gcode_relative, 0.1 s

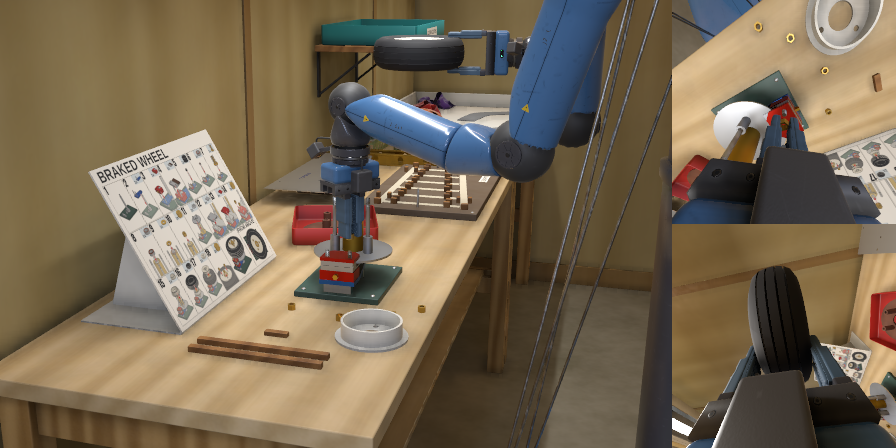R 334 -493 401, 100 5 0, 0 0 -100, 68. L 464 43 132, 0 0 -100, 70 72 0, 12. Camera 179 1456 556, 21 -94 -28, -98 -21 -1

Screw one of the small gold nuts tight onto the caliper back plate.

T1 G91 G1 X0.0 Y0.0 Z0.0 A0.0 B0.0 C0.0 S57.7
T2 G91 G1 X0.0 Y0.0 Z0.0 A0.0 B0.0 C0.0 S0.0
